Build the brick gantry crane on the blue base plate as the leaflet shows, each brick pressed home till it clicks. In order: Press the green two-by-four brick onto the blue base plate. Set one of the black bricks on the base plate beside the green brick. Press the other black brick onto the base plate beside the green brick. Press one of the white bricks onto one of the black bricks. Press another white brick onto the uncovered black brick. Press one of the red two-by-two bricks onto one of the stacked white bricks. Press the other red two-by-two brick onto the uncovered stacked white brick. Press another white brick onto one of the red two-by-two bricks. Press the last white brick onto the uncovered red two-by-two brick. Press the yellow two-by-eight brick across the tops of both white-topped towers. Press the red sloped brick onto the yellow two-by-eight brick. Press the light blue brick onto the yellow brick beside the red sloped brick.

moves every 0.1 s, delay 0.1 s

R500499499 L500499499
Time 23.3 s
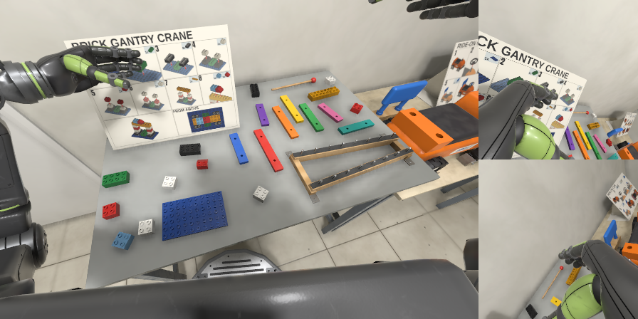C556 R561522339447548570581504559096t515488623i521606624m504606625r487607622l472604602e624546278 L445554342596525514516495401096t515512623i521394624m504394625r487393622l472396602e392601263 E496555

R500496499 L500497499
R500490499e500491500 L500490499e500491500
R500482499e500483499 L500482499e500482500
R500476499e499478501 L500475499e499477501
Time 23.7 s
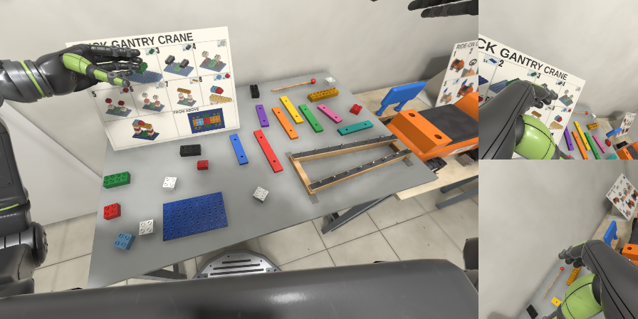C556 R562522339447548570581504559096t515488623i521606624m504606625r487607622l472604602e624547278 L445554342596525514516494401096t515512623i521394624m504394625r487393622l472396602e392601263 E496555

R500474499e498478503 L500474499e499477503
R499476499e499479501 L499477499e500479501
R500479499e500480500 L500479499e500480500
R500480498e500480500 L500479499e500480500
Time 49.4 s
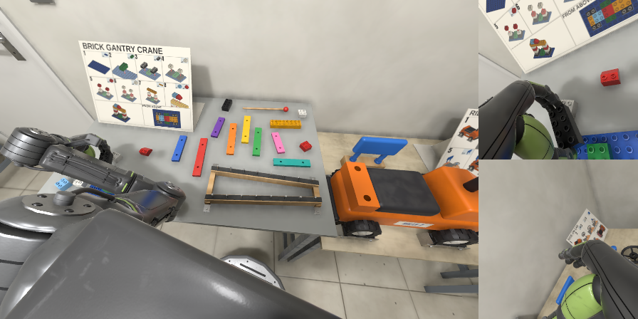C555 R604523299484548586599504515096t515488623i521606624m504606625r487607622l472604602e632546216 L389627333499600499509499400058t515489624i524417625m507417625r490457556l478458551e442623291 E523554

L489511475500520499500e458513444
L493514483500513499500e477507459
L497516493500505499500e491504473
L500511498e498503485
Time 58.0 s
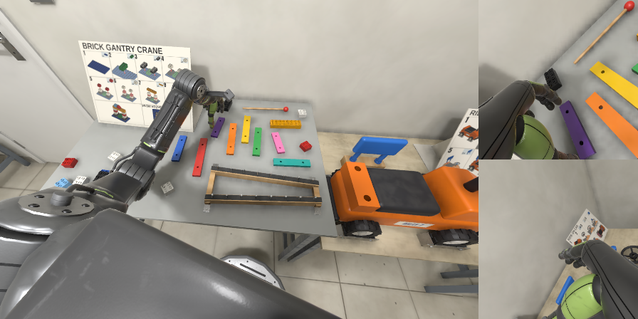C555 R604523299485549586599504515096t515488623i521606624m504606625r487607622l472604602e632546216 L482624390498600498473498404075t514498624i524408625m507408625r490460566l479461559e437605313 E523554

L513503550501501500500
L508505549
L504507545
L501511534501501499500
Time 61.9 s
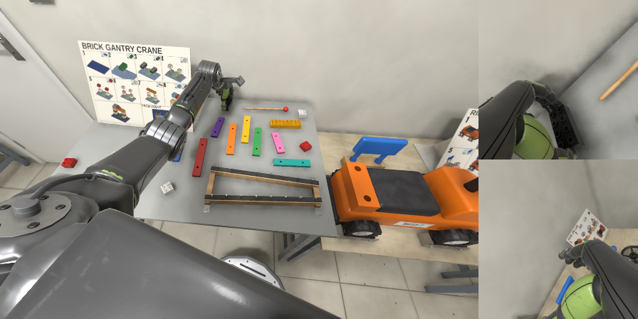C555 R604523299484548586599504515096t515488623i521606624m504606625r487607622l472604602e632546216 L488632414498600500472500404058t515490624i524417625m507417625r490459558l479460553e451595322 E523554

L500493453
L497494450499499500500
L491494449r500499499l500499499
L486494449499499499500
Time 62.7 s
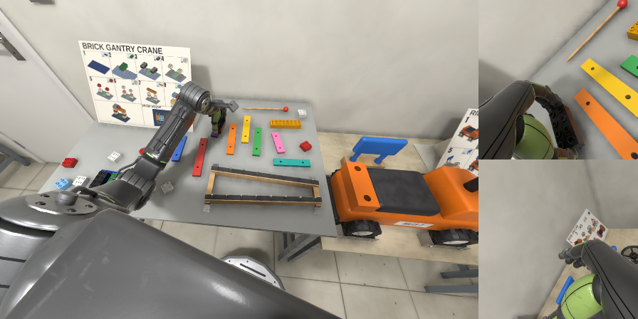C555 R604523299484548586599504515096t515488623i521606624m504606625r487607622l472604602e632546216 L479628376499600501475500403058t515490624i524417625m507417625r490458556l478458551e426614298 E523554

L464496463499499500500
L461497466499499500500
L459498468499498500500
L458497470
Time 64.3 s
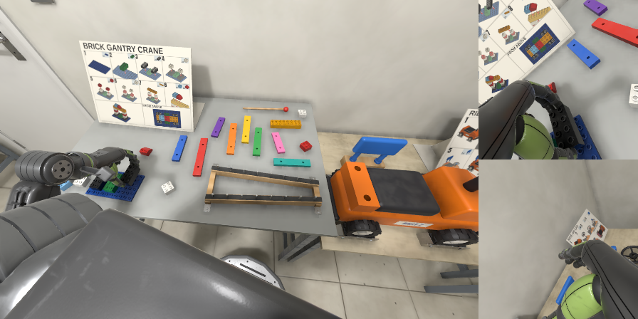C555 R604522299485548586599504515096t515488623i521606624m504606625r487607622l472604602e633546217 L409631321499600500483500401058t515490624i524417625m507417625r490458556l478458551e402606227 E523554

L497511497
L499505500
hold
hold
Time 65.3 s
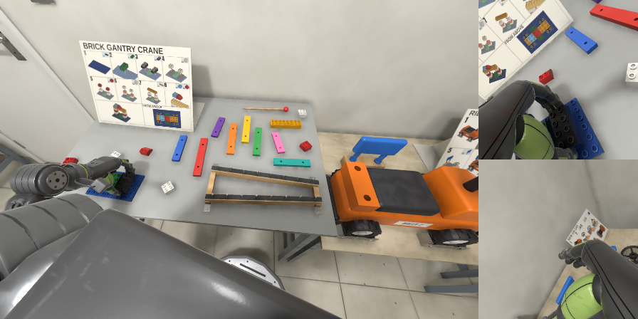C555 R604522299485548586599504515096t515488623i521606624m504606625r487607622l472604602e633546217 L408634320499600500483500401058t515490624i524417625m507417625r490458556l478458551e403606225 E523554

hold
L501503501
L501505500
L500504500
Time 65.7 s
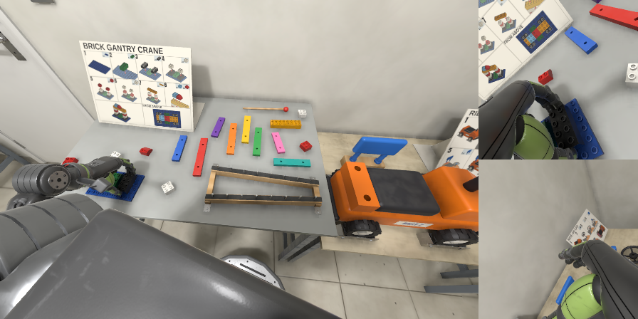C555 R604522299485548586599504515096t515488623i521606624m504606625r487607622l472604602e633546217 L409636320499600500483500401058t515490624i524417625m507417625r490458556l478458551e404606225 E523554

L499502501
L499501500
L500501499
L501501500
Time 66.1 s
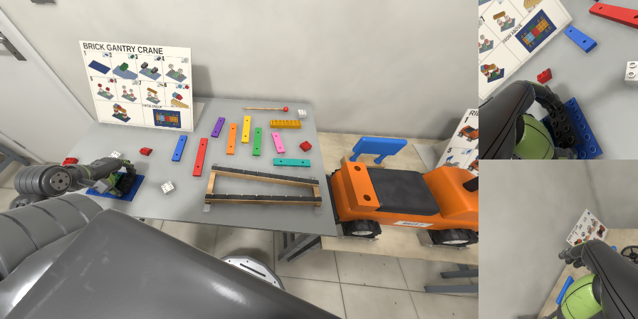C555 R604522299485548586599504515096t515488623i521606624m504606625r487607622l472604602e632546217 L408636320499600500484500401058t515490624i524417625m507417625r490458556l478458551e404606225 E523554

L502501501
L501501502
L500502502
L500504501
L500508500
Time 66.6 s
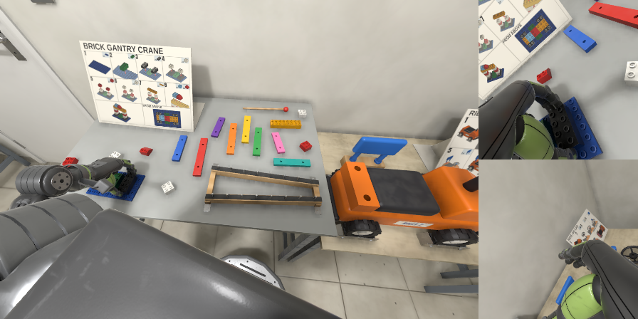C555 R604522299485548586599504515096t515488623i521606624m504606625r487607622l472604602e632546217 L408636321499600500484500401058t515490624i524418625m507417625r490458556l478458551e404607225 E523554

L500513500
L499517500
L499517500
L499513500
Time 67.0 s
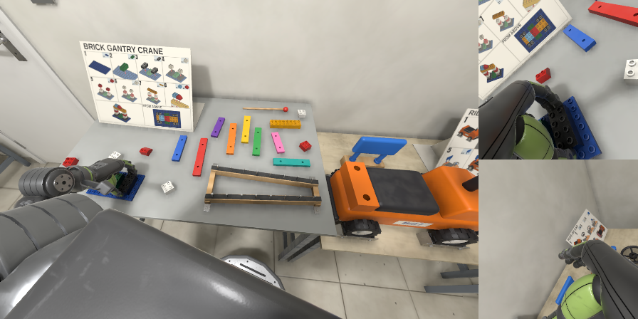C554 R604523299485548586599505515096t515488623i521606624m504606625r487607622l472604602e632546218 L408637321498600501484501401058t515491624i524418625m507418625r490458556l478458551e404607226 E523554

L499505500
L499497500
L500496500
hold
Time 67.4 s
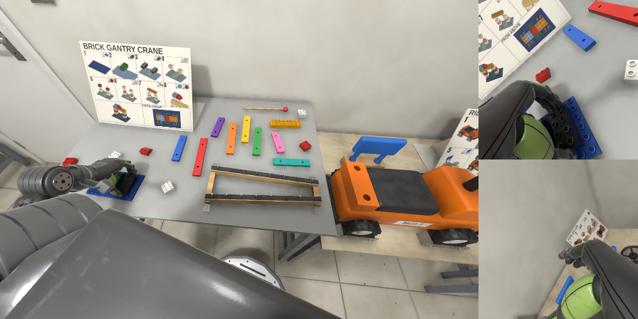C555 R604522299485548586599504515096t515488623i521606624m504606625r487607622l472604602e633546217 L409636320499600500484499401058t515491624i524418625m507418625r490458556l478458551e404606225 E523554

hold
hold
hold
Lt502469495i499515498r500499500
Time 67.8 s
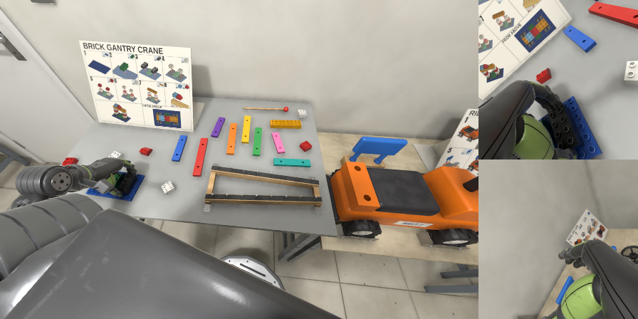C555 R604522299485548586599504515096t515488623i521606624m504606625r487607622l472604602e632546217 L409636320499600500484500401058t515491624i524418625m507418625r490458556l478458551e404606225 E523554

L500501501t501485499i499507500m500507499
L500503501t500501500i500499500m500499500r500501500
Lt500502500i500498500m500498500r500501500
Lt500504500i500496500m500496500
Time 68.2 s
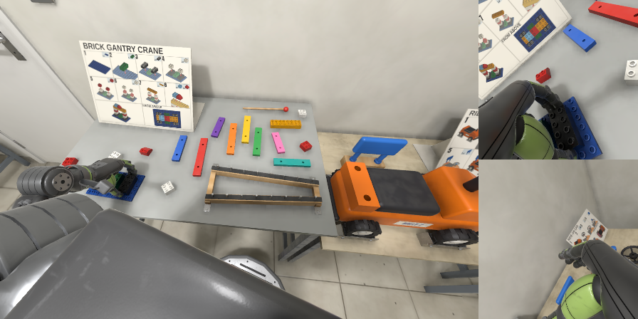C555 R604522299485548586599504515096t515488623i521606624m504606625r487607622l472604602e633546217 L409637321499600500483500401062t515493624i524416625m507416625r490458556l478458551e404607225 E523554

Lt500508500i500491500m500491500r500501502l500501502
Lt500506500i500493500m500493500r500501504l500501503
Lt500502500i500497500m500497500l501503504
L501498501t500499500r500501506l501501505
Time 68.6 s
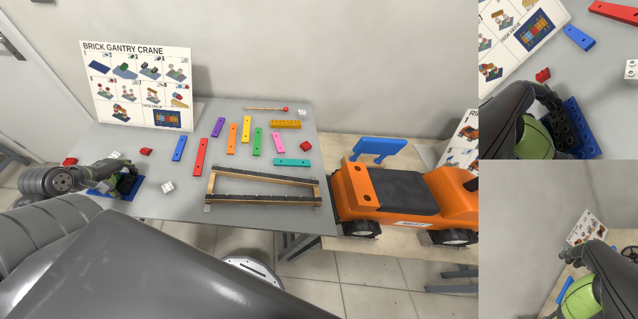C555 R604522299485548586599504515096t515488623i521606624m504606625r487607622l472604602e633546217 L409637321499600500483500401075t515499624i524409625m507409625r490459560l478460554e404607225 E523554

L501492501t500498500
L500484500t500494500i500505500m499505500r500500505l500500504
L500474499
L500465500501500498500t500495500i500505500m500505500
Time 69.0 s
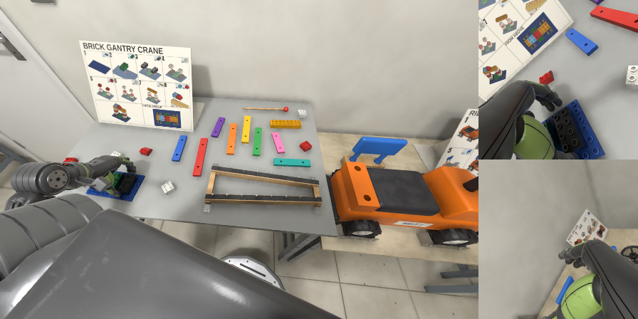C555 R604522299485548586599504515096t515488623i521606624m504606625r487607622l472604602e633546217 L409630320499600500484500401066t515494624i524413625m506413625r490460566l479461559e402605226 E523554

L499458500501500493500t500495500i500502500m500502500
L499456500502500488500t501489500i500505500m500505499r500500498l500500498
L498462500503500484500t500497500i500502500m500502500r500500499l501500500
L497470500503500482500t500502500i500499500m500500501r500500501
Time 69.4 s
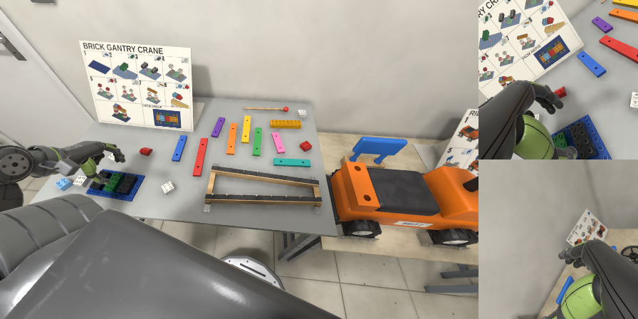C555 R604522299485548586599504515096t515488623i521606624m504606625r487607622l472604602e633546217 L409612321515599504484506401054t515486624i524417625m506417625r490460565l479461559e397602230 E523554

L497477501503500481500i500498500m500498500r500500501l500500501
L498482501503500482500m500499500
L498490501502500489500
hold
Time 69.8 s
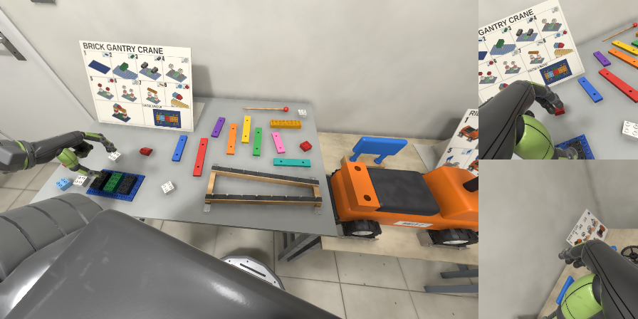C555 R604522299485548586599504515096t515488623i521606624m504606625r487607622l472604602e633546217 L409604321539592508487514402060t515490624i524416625m506416625r490460566l478461560e397604232 E523554

hold
L501500500
hold
B500502505
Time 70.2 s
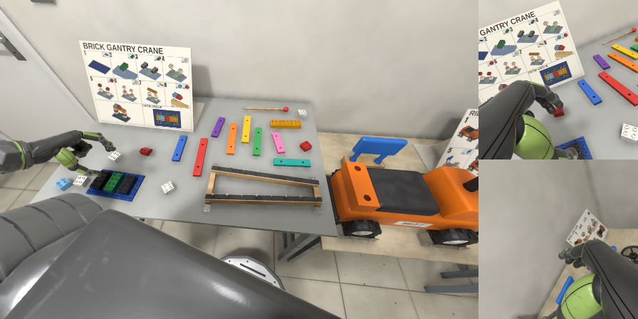C555 R604522299485548586599504515096t515488623i521606624m504606625r487607622l472604602e633546217 L409604321539592508487514402060t515490624i524416625m506416625r490460566l478461560e397604232 E523554

B501504514
B501507525
B502510535
B502513544
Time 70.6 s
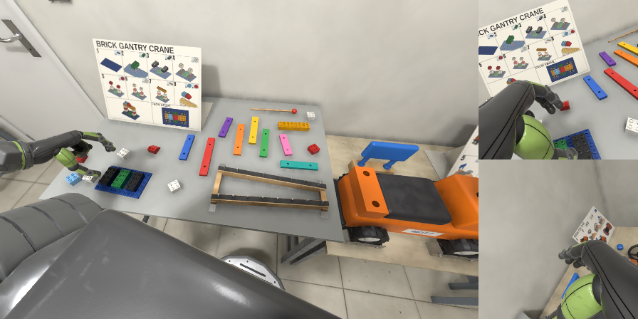C555 R604522299485548586599504515096t515488623i521606624m504606625r487607622l472604602e633546214 L408604321539592508487514402060t515490624i524416625m506416625r490460566l478461560e398604233 E523554

B502516553
B502518560
B503520566
B503521571
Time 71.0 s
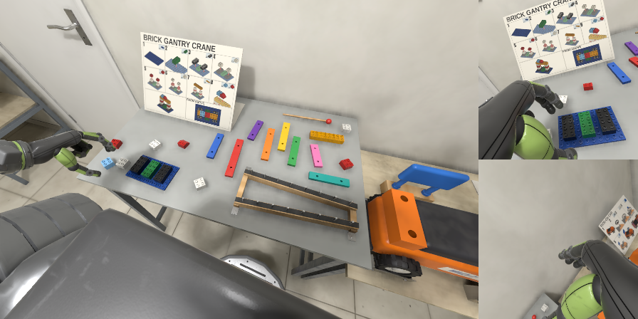C555 R604522299485548586599504515096t515488623i521606624m504606625r487607622l472604602e632546217 L408604321539592508487514402060t515490624i524416625m506416625r490460566l478461560e397604232 E523554

B503522574
B502523577
B502523578
B503523579
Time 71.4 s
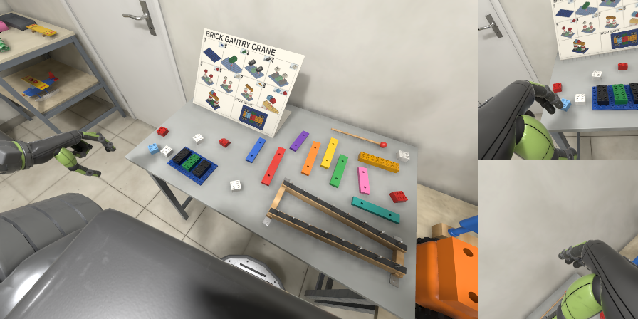C555 R604523299485548586599504515096t515488623i521606624m504606625r487607622l472604602e632546217 L408605321539592508487514402060t515490624i524416625m506416625r490460566l478461560e397604231 E523554

B503523577
B502522574
B502520569
B503519563
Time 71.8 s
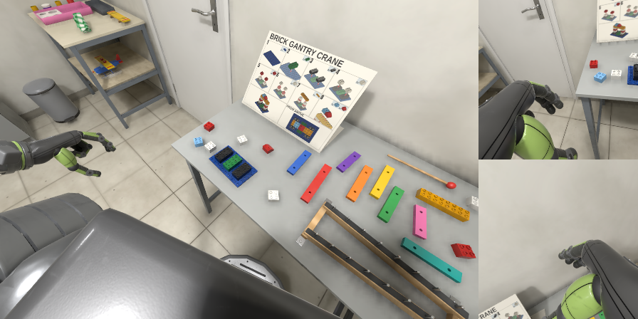C555 R604522299485549586599504515096t515488623i521606624m504606625r487607622l472604602e633546216 L409605321539592508487514402060t515490624i524416625m506416625r490460566l478461560e398604231 E523554

B503517557
B502514549
B501512540
B501509531
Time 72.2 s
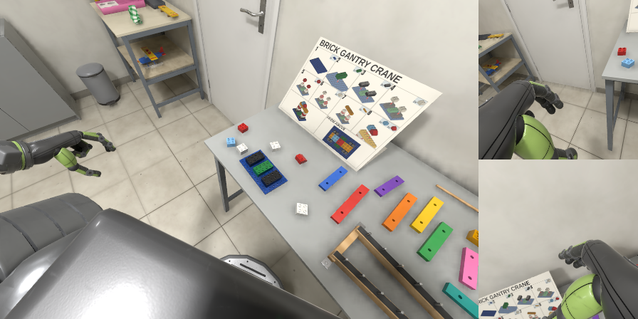C555 R604522299485549586599504515096t515488623i521606624m504606625r487607622l472604602e633546215 L409605321539592508487514402060t515490624i524416625m506416625r490460566l478461560e398604232 E523554

B501506521
B501503511
hold
hold
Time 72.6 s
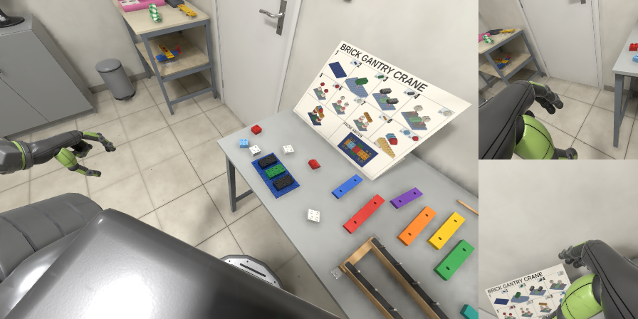C555 R604522299485548586599504515096t515488623i521606624m504606625r487607622l472604602e633546217 L409605321539592508487514402060t515490624i524416625m506416625r490460566l478461560e398604232 E523554

hold
hold
hold
hold
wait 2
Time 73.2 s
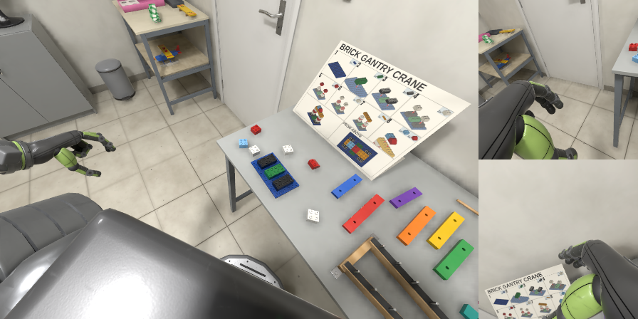C555 R604522299485548586599504515096t515488623i521606624m504606625r487607622l472604602e633546217 L409605321539592508487514402060t515490624i524416625m506416625r490460566l478461560e397604232 E523554

E490501
E465504
E435507
E414509
E414509
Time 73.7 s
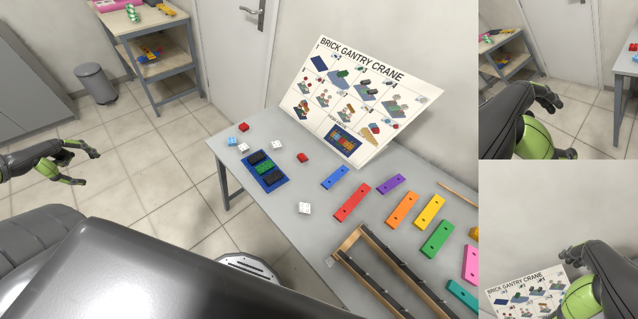C556 R587522320466548581593504537096t515488623i521606624m504606625r487607622l472604602e632546246 L391604299536592517509514401060t515490624i524416625m506416625r490460566l478461560e400603209 E510556

E435507
hold
hold
hold
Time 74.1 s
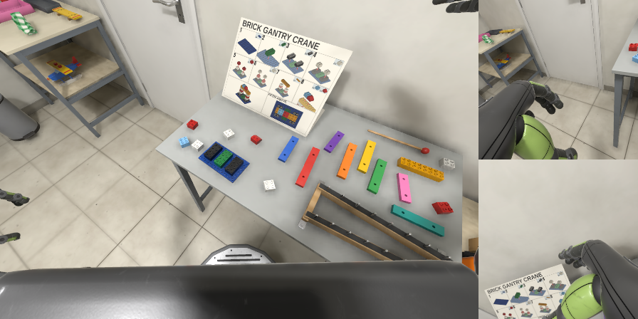C557 R565522337449548571583504556096t515488623i521606624m504606625r487607622l472604602e626545275 L379604273531592524530514406060t515490624i524416625m506416625r490460566l478461560e406603188 E498557

hold
hold
hold
L501499502t500498500i500501500m500501500
L507495507499502502500t500495500i500505500m500505500
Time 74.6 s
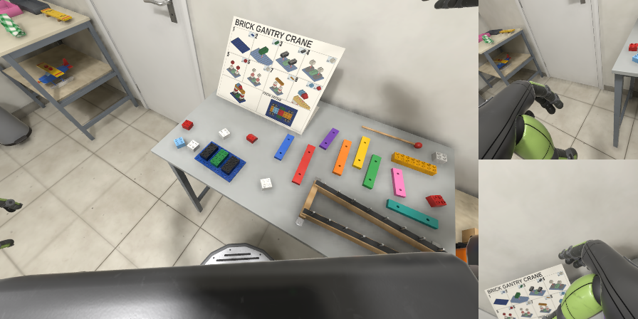C557 R564521338449548571582504557096t515488623i521606624m504606625r487607622l472604602e625545276 L378604273531592524531514406060t515490624i524416625m506416625r490460566l478461560e407603187 E497557

L515492515498505504500t500495500
L526494526497508506500t500495500i500505500m500505500
L535498536497510509500t500496500i500505500m500505500
L541502541497512511500i500502500m500502500
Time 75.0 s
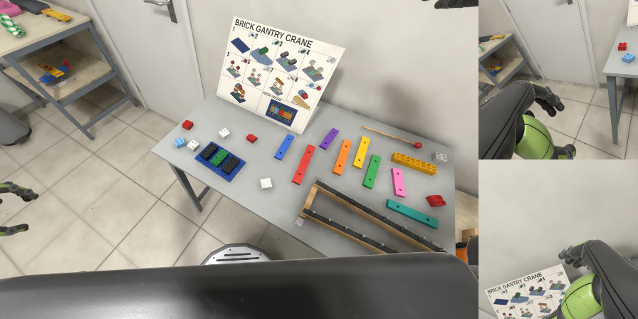C557 R564521338449548571582504557096t515488623i521606624m504606625r487607622l472604602e625545276 L389602283524595517519513403047t515484624i524422625m506422625r490460566l478461560e399600192 E497557

L543504542497513511500t501489498i499506499m500506498r500500498l501500498
L543505542497513511500t500497500i500502500m500502500r499500500l501500500
L543506542498513511500t500492499i500505499m500505499r500500498l500500499
L542507540499512511500t499505501i500498500m500498501r500500501l500500501
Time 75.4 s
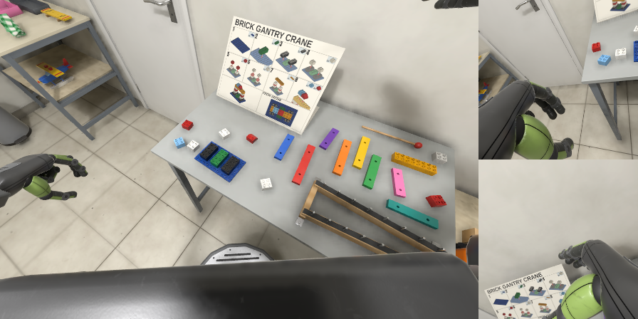C557 R564522338449548571582504556096t515488623i521606624m504606625r487607622l472604602e625545276 L407604301510599509497509400036t515478624i524426625m506426625r490460565l479461559e383591207 E497557

L539507537500512510500
L530505529501509508500i500497501
L519503518501506505500
L514503512501504503500
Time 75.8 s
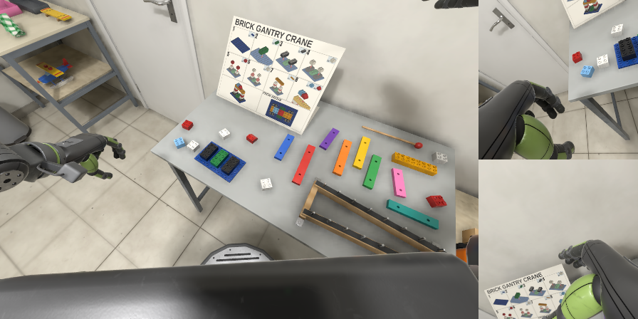C557 R564522338449548571582504556096t515488623i521606624m504606625r487607622l472604602e625545275 L420607314497600508481507402043t515482624i523424626m506424625r490460566l479461559e370574226 E497557

L513503511501503503500e492475523
L511502511501503503500e497490522
L510502512501503503500
L512503512500504503500
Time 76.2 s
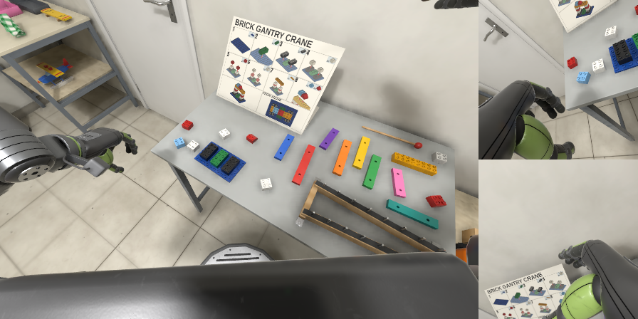C557 R564522338449548571582504556096t515488623i521606624m504606625r487607622l472604602e625545276 L425608319493599509476507403043t515482624i523424626m506424625r490460566l479461559e369570236 E497557

L519504519501506505500
L527507527502508508500
L534509533502510510500e536549553
L539511537502512511500e541540554
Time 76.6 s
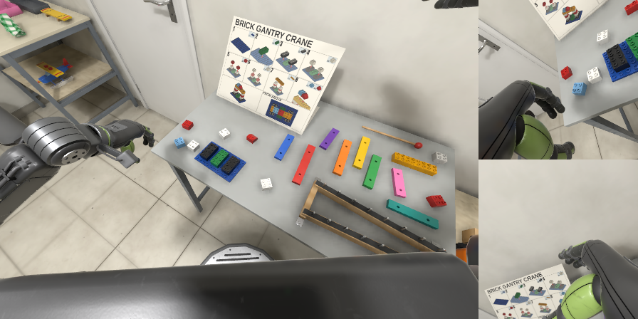C557 R564522338449549571582504556096t515488623i521606624m504606625r487607622l472604602e625545276 L435611330484598511465505406043t515482624i523424626m506424625r490460566l479461559e380590254 E497557

L541514538503512511500
L540517537504512511500
L536521534504511510500
L530527528504509508500
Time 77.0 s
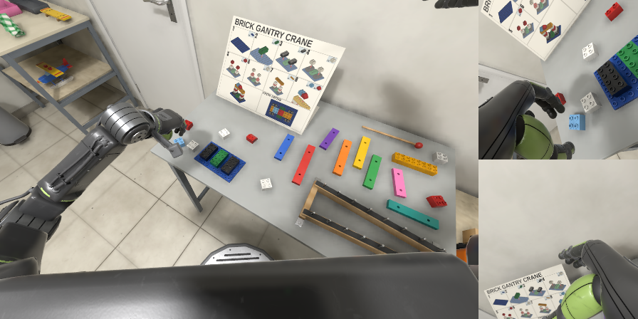C558 R564522338449549571582505556096t515488623i521606624m504606625r487607622l472604602e625545275 L452619346470593519448501415043t515482624i523424626m506424625r490460566l479461559e397599273 E497557

L521529520504507505500
L509525509503504502500
L501518502
L498510499
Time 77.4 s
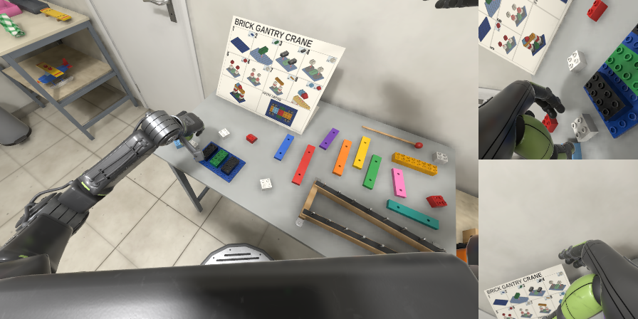C558 R564522337449548571582505557096t515488623i521606624m504606625r487607622l472604602e625545275 L458630352466591524442500419043t515482624i523424626m506424625r490460566l479461559e403603274 E497557

L498503499500500500500
hold
L499499499
L499500498
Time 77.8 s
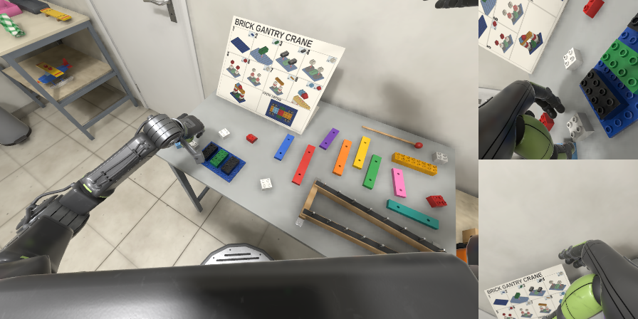C558 R564522338449548571582504557096t515488623i521606624m504606625r487607622l472604602e625545275 L458631352466591524442500419043t515482624i523424626m506424625r490460566l479461559e403603274 E497557

L499502497499500500500
L499505496499501500500
L500507497499501500500
L499509498t500494500i500506500m500505500
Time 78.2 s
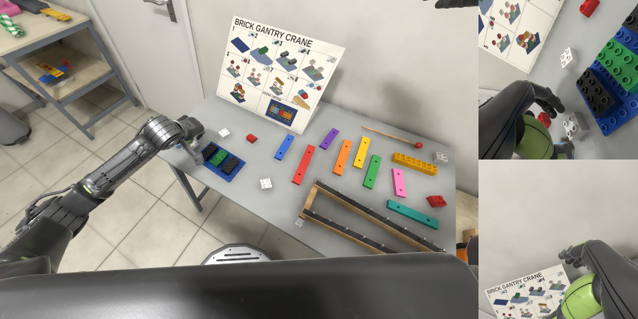C558 R564522338449548571582504557096t515488623i521606624m504606625r487607622l472604602e625545275 L458633352466591523441499419043t515482624i523424626m506424625r490460566l479461559e403604273 E497557

L499511499
L499510499t500494500i500506500m500505500
L500506499t500495500i500506500m500505500
L500503499t500496500i500506500m500505500
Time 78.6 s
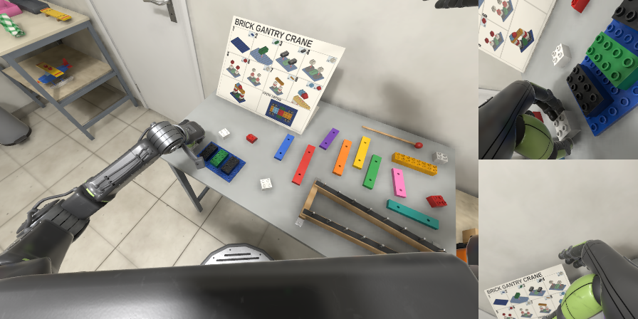C558 R564522338449548571582505557096t515488623i521606624m504606625r487607622l472604602e625545275 L458637352466591524441499419030t515476625i523432626m506431625r490460566l479461559e403605272 E497557

Lt500501500i500501500m500505500
Lt501491498i500505499m500503499
Lt502479494i499510497m500508497r500500497l500500498
Lt503469489i499515495m500512494l501500497
Li498516495m499513494r500500497
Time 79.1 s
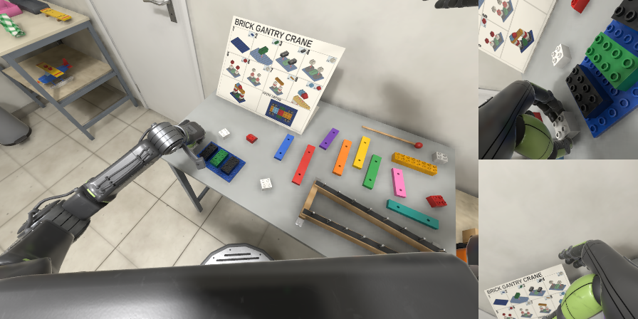C558 R564522338449548571582505557096t515488623i521606624m504606625r487607622l472604602e625545275 L458637352466591524441499419027t515474624i523433626m506433625r490460564l479461558e403605272 E497557

Lt503470489i498516495m499514494r500500497l501499497
L499500498r500500497
L498496499t504471490r500500497l500500498
L499490498500501500500r500500497l500500498
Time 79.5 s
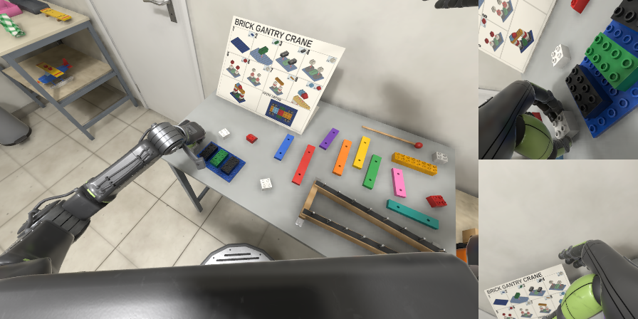C558 R564522338449548571582505557096t515488623i521606624m504606625r487607622l472604602e625545275 L458637351466591523441499419026t514474624i523433625m506433625r490460561l479460555e403605272 E497557

L501480497500503500500t503476492i499513496m500511496l500500498
L506474494500509500500t502479494i499512497m500510497r500499498l500499498
L515474489500520500500r500499498l500499498
L521480485500528500500
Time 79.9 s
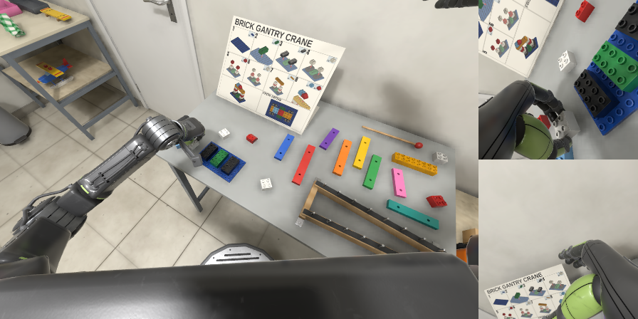C558 R564522338449548571582505557096t515488623i521606624m504606625r487607622l472604602e625545275 L462627349470591528429499430026t515474624i524433626m507433625r490459557l479459552e400601274 E497557

L523486483500531499500t503476492i498513496m499512495r499499499l500499499
L523490483500532499500t503473491i498515496m499513495
L524493483500533499500t504470489i498516495m499514494r500498499
L523496484500533500500
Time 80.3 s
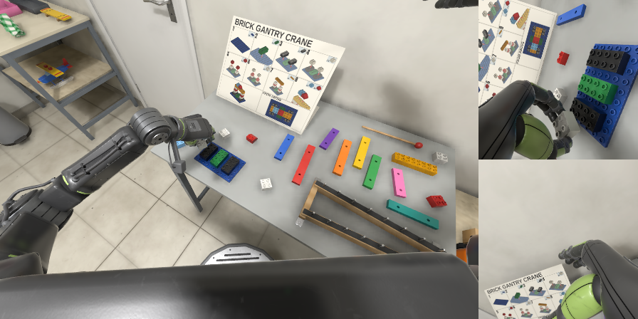C558 R564522338449548571582504557096t515488623i521606624m504606625r487607622l472604602e625545275 L471623344484591538406499465026t515474624i523433626m506433625r490458556l478459551e396596276 E497557

L523497484499533500500
L524499484499532499500
L524500484500532499500
L523502485500532499500
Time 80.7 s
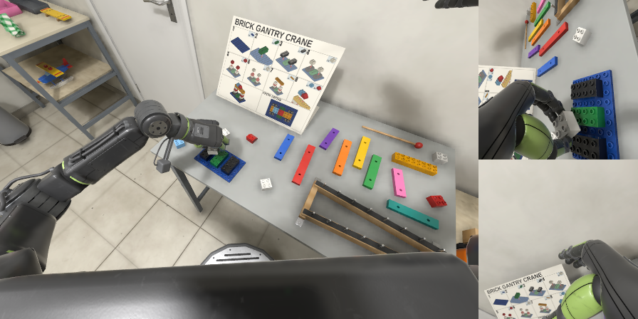C558 R564522338449548571582505557096t515488623i521606624m504606625r487607622l472604602e625545275 L484623336507591540402499520026t515474624i523433626m506433625r490457556l478459551e399593281 E497557

L523504485500532500500
L520507487500528500500
L513511492500519500500
L506511495500510500500t503472490m499513495
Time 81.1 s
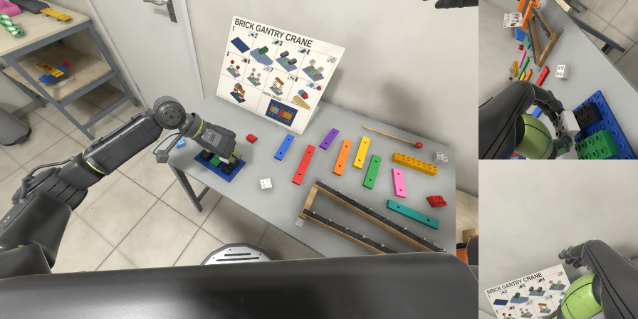C558 R564522338449548571582505556096t515488623i521606624m504606625r487607622l472604602e625545275 L493626331521592534416499555026t515474624i523433626m506433625r490457556l478459551e406594287 E497557

L502506497t503475492i499514496m499512496
Lt502479494i499512497m500510497
L499499499500500499500
Lm500510496
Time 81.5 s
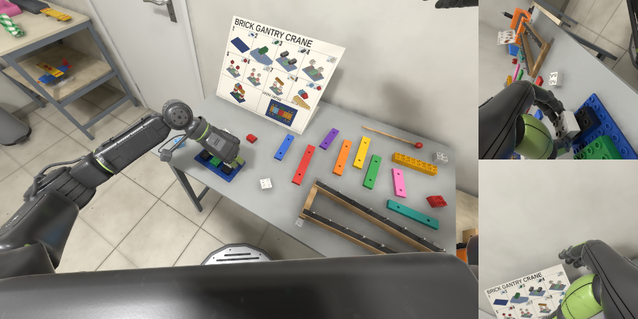C558 R564522337449548571582504557096t515488623i521606624m504606625r487607622l472604602e625545275 L494628330523592533420499559026t515474624i524433626m507433626r490457556l478459551e407595287 E497557

hold
hold
hold
L498498498
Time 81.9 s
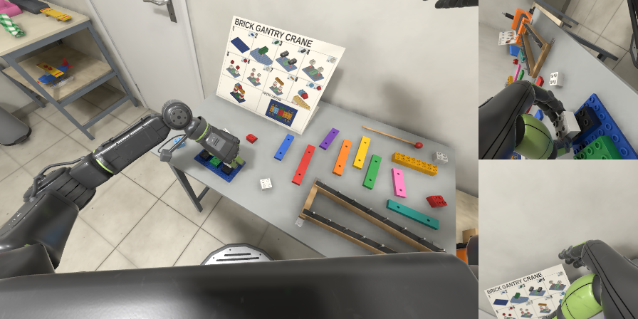C558 R564522337449548571582505557096t515488623i521606624m504606625r487607622l472604602e625545275 L494628330523592533419499559026t515474624i524434626m507433625r490457556l478459551e407595287 E497557

hold
hold
hold
L500503499500499500500
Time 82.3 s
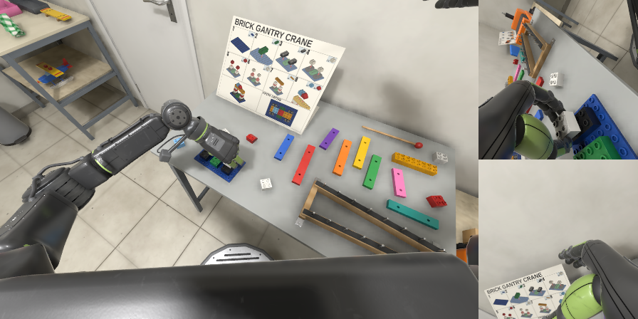C558 R564522337449548571582505557096t515488623i521606624m504606625r487607622l472604602e625545275 L494628330523592533419499559026t515474624i524434626m507433625r490457556l478459551e407595286 E497557

L500506499500498499500
L500504499
L499502499
hold
